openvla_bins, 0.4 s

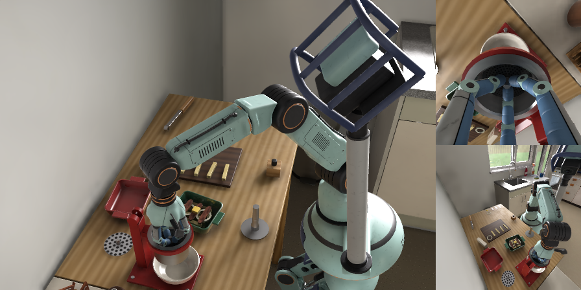R -126 242 1221, 2 76 64, -100 -3 6, 8, tips 0 -13 146, 8 5 146, -11 6 146. Base. Camera 1122, -1 -76 -64

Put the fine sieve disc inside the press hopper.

129 117 120 128 128 128 68 128 109 129 146 138 130 111 139 130 128 128 128
